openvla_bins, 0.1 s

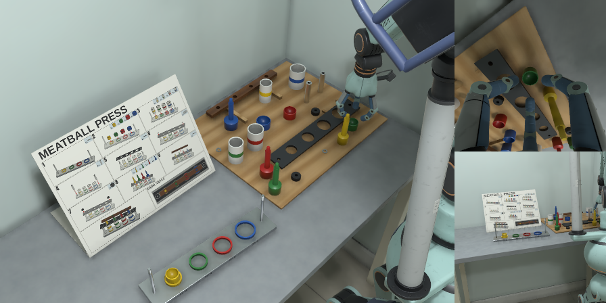R 380 -118 1561, 0 69 73, -26 70 -67, 45, tips 0 -30 147, 26 15 146, -26 15 147. Base. Camera 1128, 0 -69 -73

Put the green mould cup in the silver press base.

128 132 133 128 128 128 80 128 128 128 128 128 128 128 128 128 128 128 128
